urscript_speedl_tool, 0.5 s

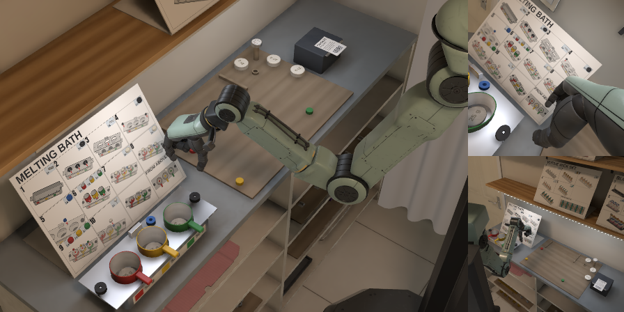R -124 1294 1217, 0 100 0, -90 0 44, 39, tips 20 16 149, 20 95 150, 8 53 89, -13 48 79. Base. Camera 1422, 0 72 69, 100 0 0

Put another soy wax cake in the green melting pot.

speedl(in_tool([-0.234, 0.010, 0.000, 0.00, 0.00, 0.30]), a=5)
rq_move(176)
set_thumb([0.000, -0.002, 0.000])
set_index([0.000, 0.006, 0.000])
set_middle([0.002, 0.000, 0.005])
set_ring([0.000, -0.002, 0.004])
set_base([0.000, 0.000, 0.000])
